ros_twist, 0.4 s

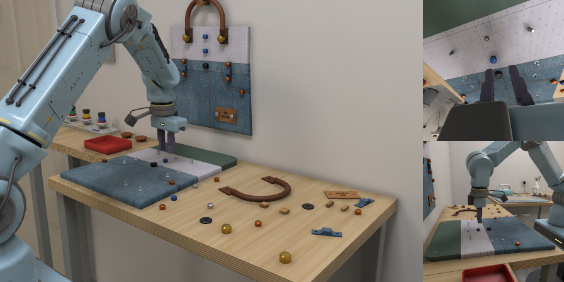R 606 156 63, 0 0 -100, -6 -100 0, 25. Camera -172 -667 393, 74 62 -27, 64 -77 -1

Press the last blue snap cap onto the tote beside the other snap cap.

twist: {linear: {x: -0.124, y: -0.163, z: 0.006}, angular: {x: 0.00, y: -0.01, z: -0.96}}
gripper: {position: 0.025}
